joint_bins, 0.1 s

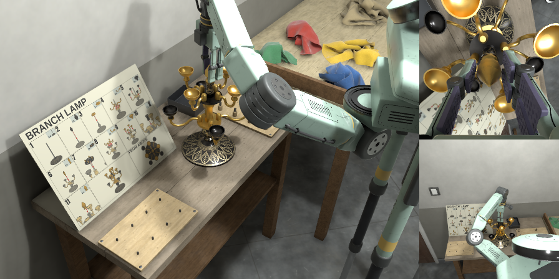R joints -45 119 68 95 58 106 72, 659 -90 283, 1 0 -100, -74 68 0, 35. Torso joints 611. Base. Camera 405 1016 981, 17 -75 -64, -97 -24 2

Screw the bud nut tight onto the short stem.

128 127 128 128 128 128 89 75 128 128 128 128
